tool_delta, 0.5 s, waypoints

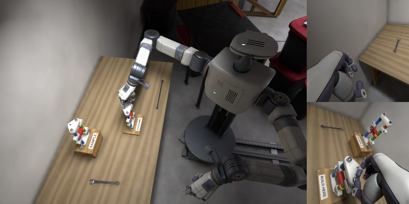R -182 959 634, 2 100 -5, -79 -2 -61, 1, tips 16 34 107, 20 57 109, 7 44 75, -10 40 67, -22 40 60. L 118 879 174, -28 93 23, 71 4 71, 14, tips 17 -26 107, 17 -68 108, 6 -43 74, -10 -40 66, -22 -39 60. Base. Camera 1157, -3 83 56, 100 4 0

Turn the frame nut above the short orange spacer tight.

R500500500500500500506t502497499i499505499m500500500r500500500l500500499 L500500500t500500500i500500500m500500500r500500500l500500500 B500500500
